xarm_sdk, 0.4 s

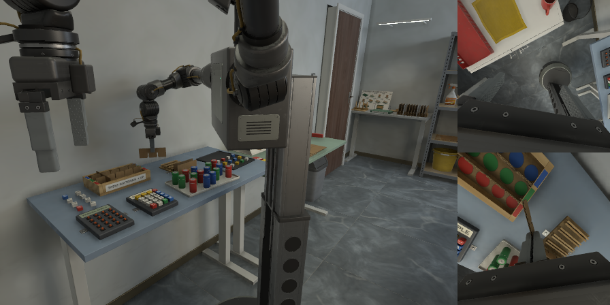R 397 -502 141, 0 0 -100, 2 -100 0, 2. L 415 480 433, 0 0 -100, 0 -100 0, 110. Base. Camera 258 890 545, -17 -94 -30, -98 18 1
right.set_servo_cartesian([396.7, -502.4, 141.0, -179.8, 0.1, 1.0])
right.set_gripper_position(15)
left.set_servo_cartesian([415.4, 480.4, 433.5, 180.0, 0.0, 0.0])
left.set_gripper_position(850)
base.move(0.0, 0.0, 0.0)

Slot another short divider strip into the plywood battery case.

right.set_servo_cartesian([451.2, -476.0, 141.6, -179.7, -0.2, -16.9])
right.set_gripper_position(0)
left.set_servo_cartesian([414.8, 480.3, 434.0, 180.0, 0.0, 0.0])
base.move(0.1, 0.0, 0.0)
